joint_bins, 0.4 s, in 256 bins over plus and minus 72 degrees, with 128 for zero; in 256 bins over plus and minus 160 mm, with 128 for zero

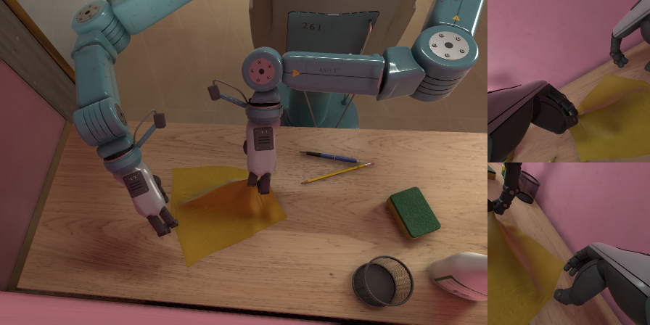R joints 80 63 -56 93 82 -60 1, 619 -327 70, 4 9 -100, 90 43 7, 40, tips 15 19 124, 21 74 126, 4 74 126. L joints 106 -14 -89 79 48 -95 106, 545 -153 90, 11 -12 -99, -97 -23 -8, 1, tips 16 -41 123, 23 -53 125, 4 -60 123. Torso joints 165. Camera 794 -104 717, -41 -11 -91, -8 99 -8

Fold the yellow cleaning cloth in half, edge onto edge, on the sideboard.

123 127 125 130 123 130 130 107 128 128 128 128 128 128 128 128 128 128 128 128 128 128 128 128 0 128 128 128 128 128 128 128 128 128 128
